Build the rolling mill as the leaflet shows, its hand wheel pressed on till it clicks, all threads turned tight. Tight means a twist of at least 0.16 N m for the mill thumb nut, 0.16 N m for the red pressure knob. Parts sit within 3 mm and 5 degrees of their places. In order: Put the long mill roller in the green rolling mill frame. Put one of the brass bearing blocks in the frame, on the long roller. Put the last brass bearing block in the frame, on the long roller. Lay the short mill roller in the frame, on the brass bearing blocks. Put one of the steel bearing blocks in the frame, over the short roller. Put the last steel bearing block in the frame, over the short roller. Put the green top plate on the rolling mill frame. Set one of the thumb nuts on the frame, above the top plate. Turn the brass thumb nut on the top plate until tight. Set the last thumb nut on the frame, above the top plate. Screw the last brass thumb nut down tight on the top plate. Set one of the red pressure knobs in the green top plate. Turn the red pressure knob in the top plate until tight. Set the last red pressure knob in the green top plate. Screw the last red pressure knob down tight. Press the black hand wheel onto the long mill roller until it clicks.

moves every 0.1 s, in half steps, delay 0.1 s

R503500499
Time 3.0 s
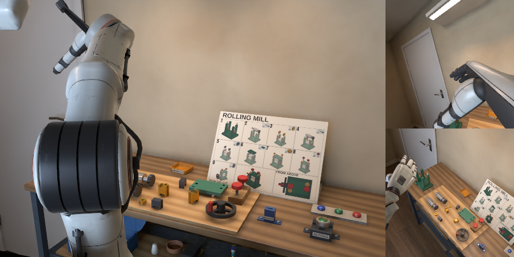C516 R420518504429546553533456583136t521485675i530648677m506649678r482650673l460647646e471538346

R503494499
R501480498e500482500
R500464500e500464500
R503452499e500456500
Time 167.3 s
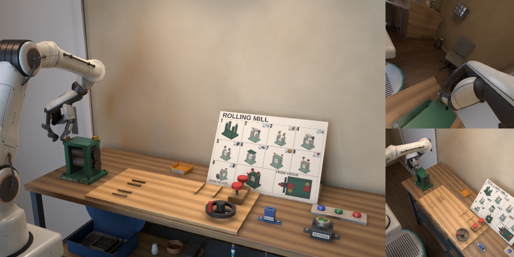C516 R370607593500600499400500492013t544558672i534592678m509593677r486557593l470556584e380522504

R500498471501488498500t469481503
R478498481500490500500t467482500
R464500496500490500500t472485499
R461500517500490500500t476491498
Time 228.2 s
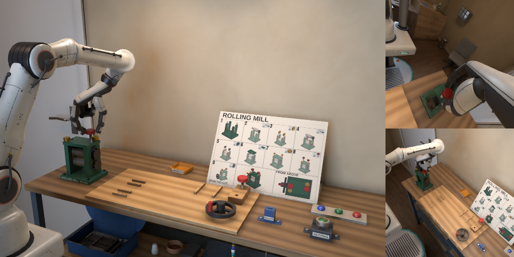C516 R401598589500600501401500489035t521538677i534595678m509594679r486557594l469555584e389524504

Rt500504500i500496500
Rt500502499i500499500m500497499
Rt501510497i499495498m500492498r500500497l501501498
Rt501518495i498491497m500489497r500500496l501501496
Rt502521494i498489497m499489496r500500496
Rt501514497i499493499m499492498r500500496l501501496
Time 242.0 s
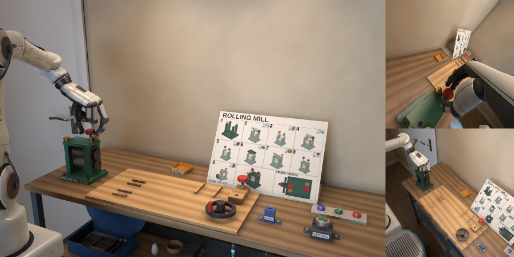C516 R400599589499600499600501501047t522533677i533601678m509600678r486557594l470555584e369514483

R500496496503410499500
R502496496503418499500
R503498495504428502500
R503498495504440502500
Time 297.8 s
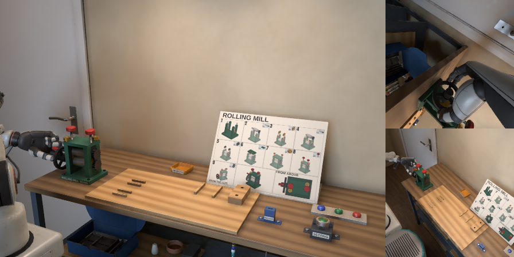C516 R362635607588517455540526588090t522508677i534619678m509620678r485561579l469559572e334554530

hold
hold
R507498495500498500500
R513498491
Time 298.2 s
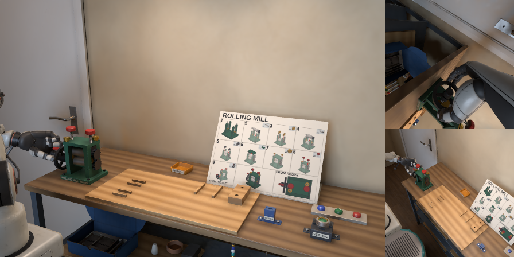C516 R362635607588517455540526588090t522508677i534619678m509620678r485561579l469559572e335554530

R513498491
R511498492
R507498495
hold
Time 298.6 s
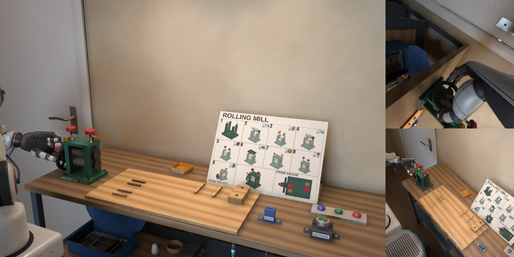C516 R365635606588517456539526588090t522508677i534619678m509620678r485561579l469559572e336552529

hold
R510498494
R518498491
R521498488
R519498489
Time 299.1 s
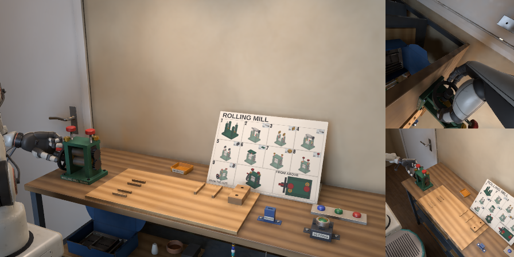C516 R367635605588517456539526588090t522508677i534619678m509620678r485561579l469559572e337551529

R524498487
R527498484t502549493i497475497
hold
R525500485
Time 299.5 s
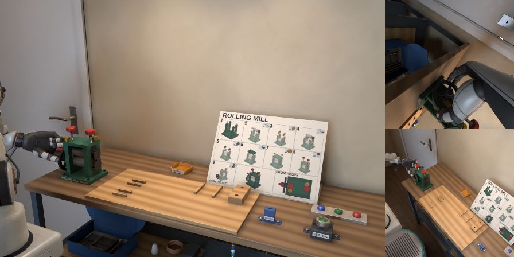C516 R367635605588518456539526588090t523508677i535619678m509619678r485561579l469559572e337549528

hold
hold
R516500490
R505500494
R499500497
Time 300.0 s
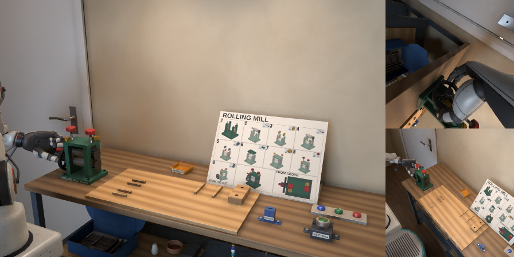C516 R367635605588518456539526588090t523508677i534619678m509619677r485561579l469559572e337550528

R496500498
R496498498
R498498499
hold
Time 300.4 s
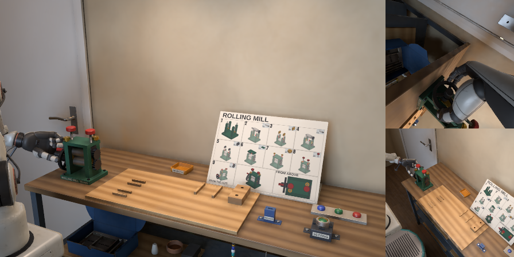C516 R367635605588517456539526588090t523508677i534619678m509619678r485561579l469559572e337551529

hold
Rt501525499i499487499m500489498
Rt501500500i500499500m500499500
Rt500499500i500501500m500501500
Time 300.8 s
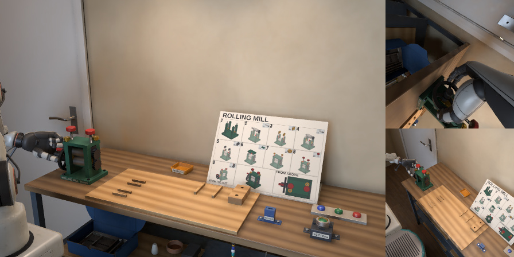C516 R367635605588517456539526588091t522507677i534619678m509620678r485561579l469559572e337551529

Rt500499500i500502500m500502500
Rt500499500i500502500m500502500
Rt500498500i500503500m500502500
Rt500494500i500509500m500509500r500498505l501498505
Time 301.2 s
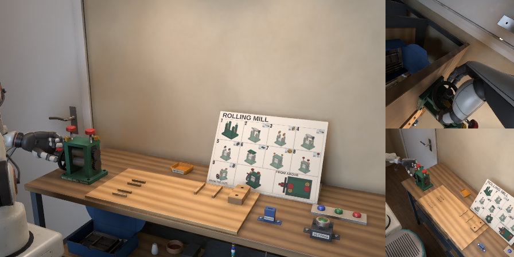C516 R366635605588517456539526588097t522505677i534622678m509622678r485561579l469559572e336551529

Rt499492500i500512500m500512500
Rt499495500r500498510l501497508
Rt499499500r500499507l500499505
Rr500500505l500500504
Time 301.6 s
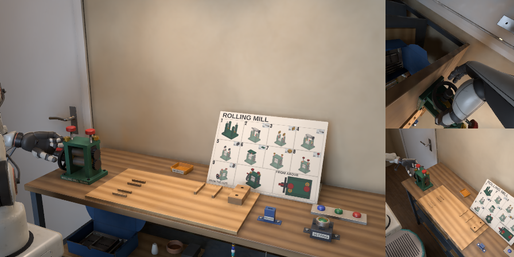C516 R366635605588517456539526588115t521497677i534634678m509634678r486558587l469556579e336551529

Rr500500503l501500502
R493496501r500500503l501500502
R479494507l501500502
R459492516r500499502l500500502
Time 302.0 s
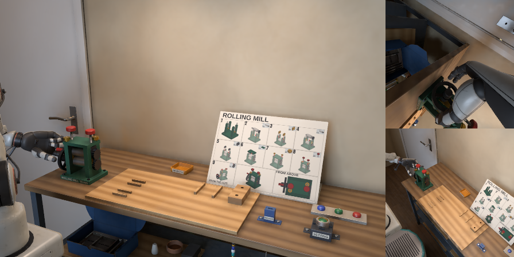C516 R365635606588517456539526588115t521498677i534634678m509634678r486558592l469556582e336551529

R442490523
R437488525r500499501l501499501
R443488521l501499501
R458492518
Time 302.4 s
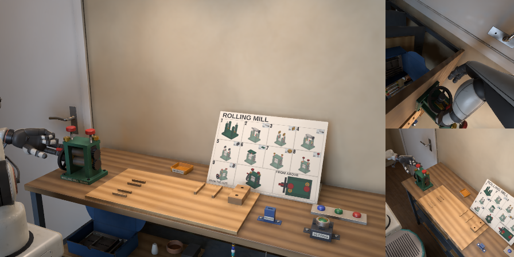C516 R352633611588518456539526588115t521498677i534634678m509634678r486557594l469556584e331559531

R472494511
R485496504
R496496500
hold
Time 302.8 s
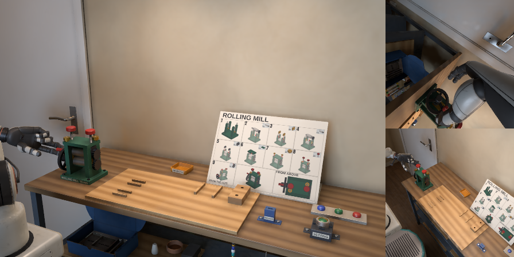C516 R347632614588517456539526588115t521498677i534634678m509634678r486557594l470555584e328565532

hold
hold
hold
hold
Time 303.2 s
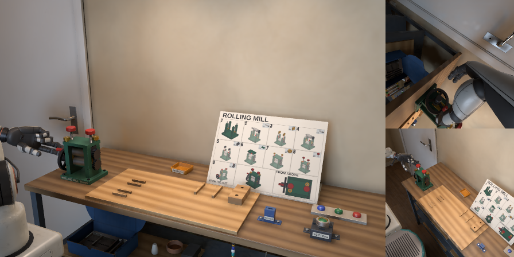C516 R347632614588517456539526588115t521498677i534634678m509634678r486557594l470555584e328565532

hold
hold
hold
hold
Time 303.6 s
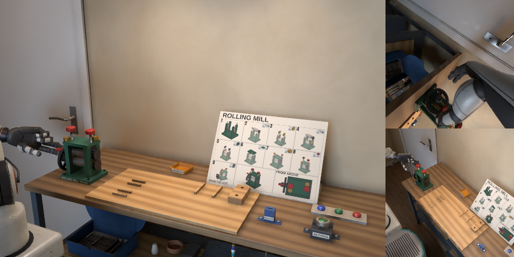C516 R347632614588517456539526588115t521498677i534634678m509634678r486557594l470555584e328565532

done
